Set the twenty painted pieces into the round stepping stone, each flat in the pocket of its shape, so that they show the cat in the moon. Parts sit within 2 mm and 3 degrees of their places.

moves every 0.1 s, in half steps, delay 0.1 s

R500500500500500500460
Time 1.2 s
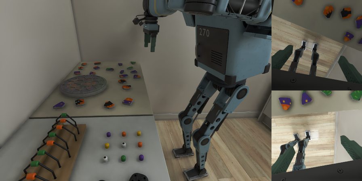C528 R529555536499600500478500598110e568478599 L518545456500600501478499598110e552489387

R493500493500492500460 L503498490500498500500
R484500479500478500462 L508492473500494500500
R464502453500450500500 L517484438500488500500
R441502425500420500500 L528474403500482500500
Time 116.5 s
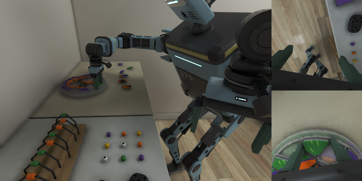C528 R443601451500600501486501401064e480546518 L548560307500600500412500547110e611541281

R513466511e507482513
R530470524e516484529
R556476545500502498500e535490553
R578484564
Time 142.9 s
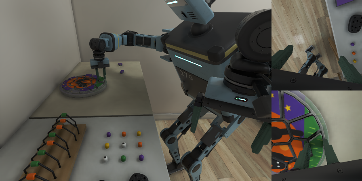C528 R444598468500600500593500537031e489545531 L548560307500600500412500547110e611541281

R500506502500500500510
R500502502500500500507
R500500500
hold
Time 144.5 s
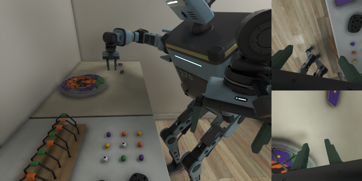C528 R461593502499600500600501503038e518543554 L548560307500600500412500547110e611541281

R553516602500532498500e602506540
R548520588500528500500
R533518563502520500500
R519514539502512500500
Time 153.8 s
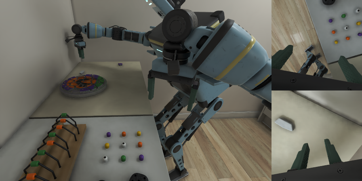C528 R389585546500600500438500578037e465540556 L525560342500600500413500549110e588541315

R511502487500552500500
R516502481500572500500
R518502476500580500500
R518502478500580500500
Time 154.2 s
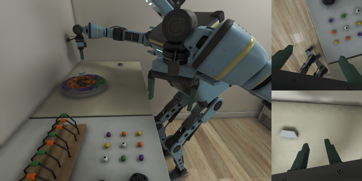C528 R392585542500600500481500598037e467541560 L525560342500600500413500549110e588541315

R518504478500578500500e511498515
R516504477500576500500
R514504477500574500500
R512506477500572500500
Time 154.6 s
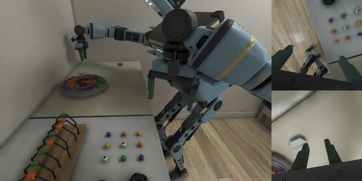C528 R396586537500600500538500592037e468541562 L525560342500600500413500549110e588541315

R510506477496570496500
R508504477491568493500
R506506477485566485500
R504508478476564482500e495502492
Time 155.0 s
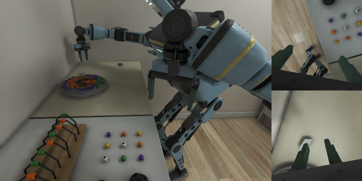C528 R398587532505600493579500561037e468543561 L525560342500600500413500549110e588541315

R502508478468560483500
R500506478465556485500
R498510478459552487500
R496512476455548492500
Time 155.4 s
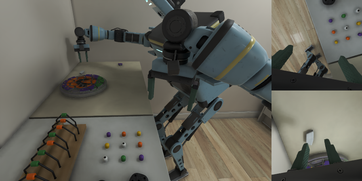C528 R398589527508593463598500522037e469545563 L525560342500600500413500549110e588541315

R494512476453542496500
R492510477452536498500
R492510477448524500500
R492512479448512502500
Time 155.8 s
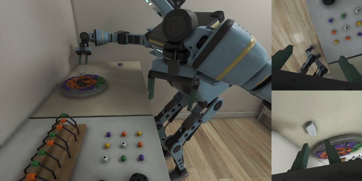C528 R397592522497573431600499495037e475552570 L525560342499600500413500549110e588541315

R490512481450504504500
R490510481456500504500
R493506487468500503500
R497504490480500504500
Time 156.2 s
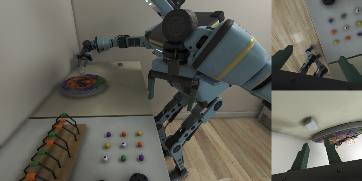C528 R395594518495547412600499493037e474559568 L525560342500600500413500549110e588541315

R500502496490500503500
hold
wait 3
R500500498
hold
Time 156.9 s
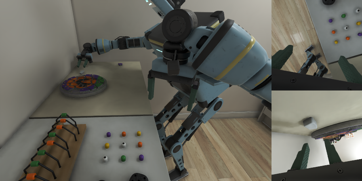C528 R395594518494543410600500493037e475560568 L525560342500600500413500549110e588541315

hold
hold
R500512500500498500500
R498526500
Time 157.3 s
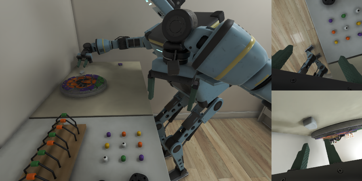C528 R395595517495543410600500494037e474560567 L525560342500600500413500549110e588541315

R498536498500496498500
R498534500e488524477
R498530500e495524482
R500524502e497516490
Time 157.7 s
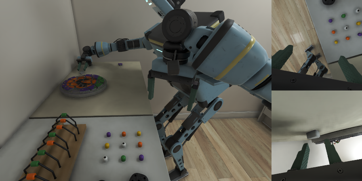C528 R394602517497543410600499496037e472565563 L525560342499600500413500549110e588541315

R500514500e498510494
R500508498
R500504500
hold
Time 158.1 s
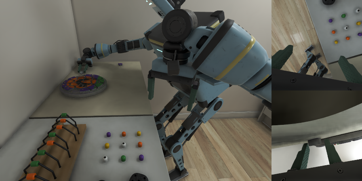C528 R394604517497543410600499496037e472566562 L525561342500600500413500549110e588541315

R500500502500500500480
R500500500
hold
hold
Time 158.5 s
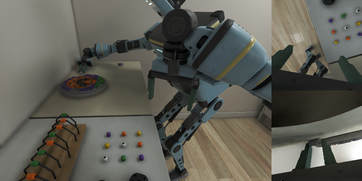C528 R394604517497543410600499496025e472566562 L525560342500600500413500549110e588541315

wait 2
R500482500500500500490
R500462500502500500500
R500446504510498501500
R503440508520494500500
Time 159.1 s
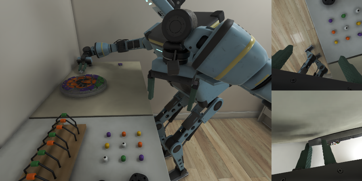C528 R394599517497545411600499496024e473563564 L525560342500600500413500549110e588541315

R505454514538490499500
R506472520556486499500
R506482524562484501500
R506484524564484503500
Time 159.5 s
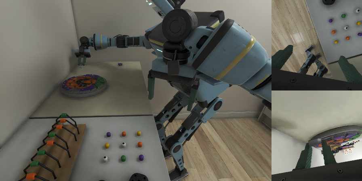C528 R395590521503571430600500504024e470553564 L525560342500600500413500549110e588541315

R506486524565484505500
R506488524565484507500e489462487
R506494524563484509500
R506496526563484511500
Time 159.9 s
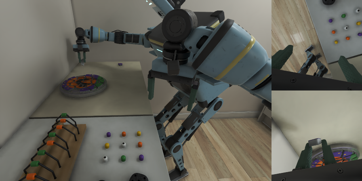C528 R397587526505596473599500516024e468545561 L525560342500600500413500549110e588541315

R506498524563484513500
R506500524561484515500
R508504523562484517500
R508506523562486519500
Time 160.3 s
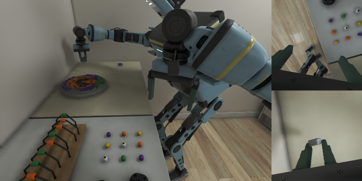C528 R398587532494598520596500528024e467544560 L525560342500600500413500549110e588541315

R506510524560486519500e500498500
R506512522558484521500
R506512522554486522500
R505510518546488518500
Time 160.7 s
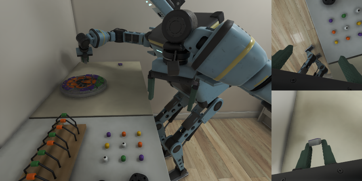C528 R399590536474577558592501539024e467545560 L525561342500600500413500549110e588542315

R503508514533490513500
R503508508521494508500
R502522504510498505500
R500534500
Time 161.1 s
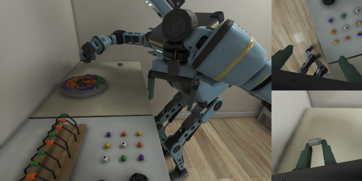C528 R400592539464559572590500545024e467547560 L525560342500600500413500549110e588542315

R500532500
R500522500
R500510502
hold
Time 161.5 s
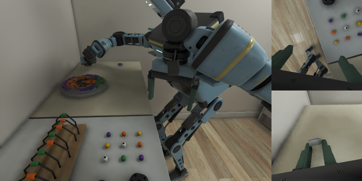C528 R400598539464559572589501545024e466549559 L525560342500600500413500549110e588542315

hold
hold
R500508500
R500516500
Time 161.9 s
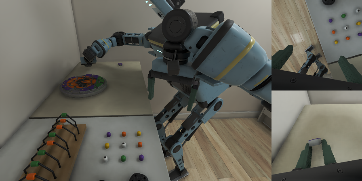C528 R400599539464559572590501545024e466550559 L525560342500600500413500549110e588542315

R500520500e498502494
R500518500e495498492
R500512498e498500496
R500508498500500500513
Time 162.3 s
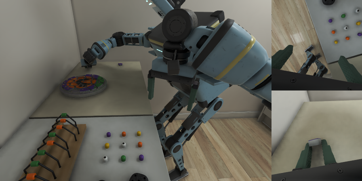C528 R400602539464559572590501544024e466550558 L525561342500600500413500549110e588541315

hold
hold
hold
hold
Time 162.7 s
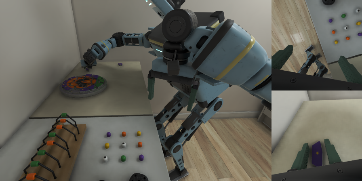C528 R400603539464559572590501544037e466550558 L525560342500600500413500549110e588541315

R502496498
R505486492
R514462473
R519444458498500498500
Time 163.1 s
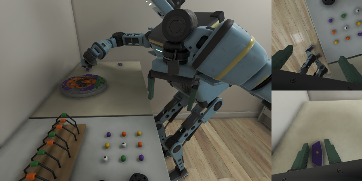C528 R402599536464559572590501544037e466549558 L525560342500600500413500549110e588541315

R513454469490500495500
R503474492479502490500
R499478506460502481500
R497474508444500473500e527476540
